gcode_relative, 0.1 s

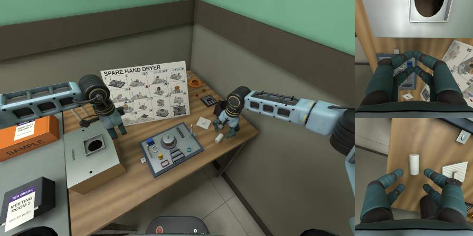R 523 -227 885, 0 0 -100, 66 75 0, 40, tips 19 -28 131, 19 28 131, -19 28 131, -19 -28 131. L 444 239 982, -1 0 -100, 87 50 -1, 0, tips 19 5 130, 19 -8 131, -19 -6 130, -19 7 130. Base. Camera 131 1 1462, 63 0 -78, 1 -100 0

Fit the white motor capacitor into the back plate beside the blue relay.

T1 G91 G1 X0.1 Y1.2 Z-7.6 A0.0 B0.0 C0.0 S40.6
T1 M100 (index) 0.0 1.1 -0.1
